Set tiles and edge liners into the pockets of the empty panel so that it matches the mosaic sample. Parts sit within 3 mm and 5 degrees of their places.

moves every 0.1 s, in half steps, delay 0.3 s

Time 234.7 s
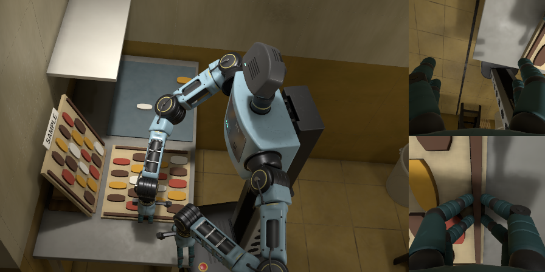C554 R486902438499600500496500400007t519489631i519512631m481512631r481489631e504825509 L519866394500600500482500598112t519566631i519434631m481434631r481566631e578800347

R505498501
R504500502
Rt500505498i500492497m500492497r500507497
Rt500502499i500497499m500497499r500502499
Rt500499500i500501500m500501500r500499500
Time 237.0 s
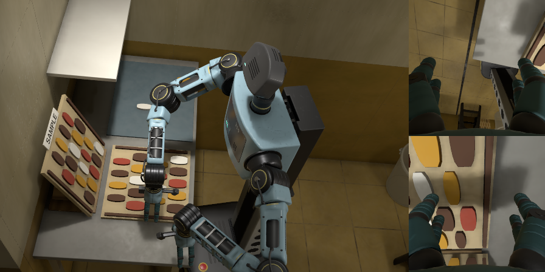C554 R494885446499600499496499400112t519436632i519564631m481564631r481436632e498820522 L519867394500600500482500598112t519566631i519434631m481434631r481566631e578799347

R571420579
R571422579502498496500
R569422580
R567426576
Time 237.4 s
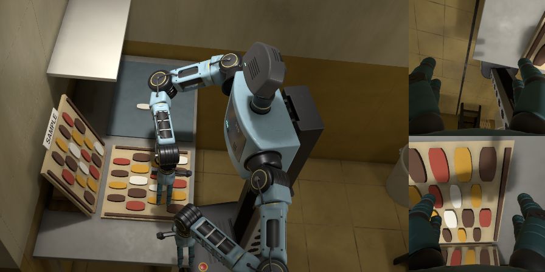C554 R505872458499600499496499400112t519434631i519565631m481565631r481434631e496817535 L519867394500600500482500598112t519566631i519434631m481434631r481566631e578800346

R561432571
R549446554
R535462539
hold
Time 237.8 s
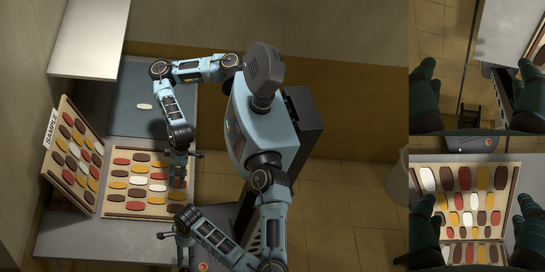C554 R516860470500600499497499400112t519434631i519566631m481565631r481434631e496814544 L519866394500600500482500598112t519566631i519434631m481434631r481566631e578800346

R510490513
hold
R502498503
hold
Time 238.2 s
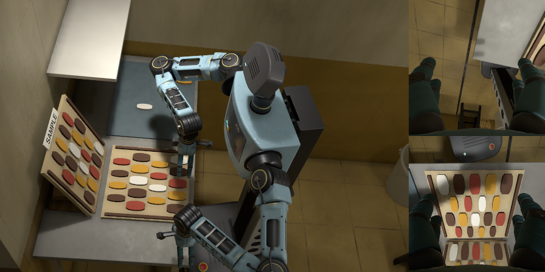C554 R520856475500600499497499400112t519434631i519566631m481565631r481434631e496812547 L519866394500600500482500598112t519566631i519434631m481434631r481566631e578800346

hold
hold
hold
R503500501
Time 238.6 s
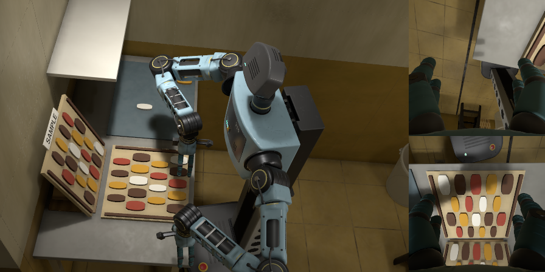C554 R520855475500600500497500400112t519434631i519566631m481565631r481434631e496812547 L519866394500600500482500598112t519566631i519434631m481434631r481566631e578800346

hold
hold
hold
hold
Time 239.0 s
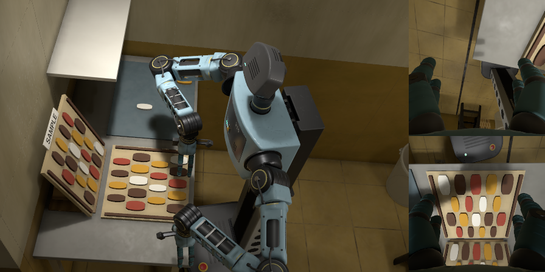C554 R520855475500600500497500400112t519434631i519566631m481565631r481434631e496812546 L519866394500600500482500598112t519566631i519434631m481434631r481566631e578800346

hold
hold
hold
hold
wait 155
done
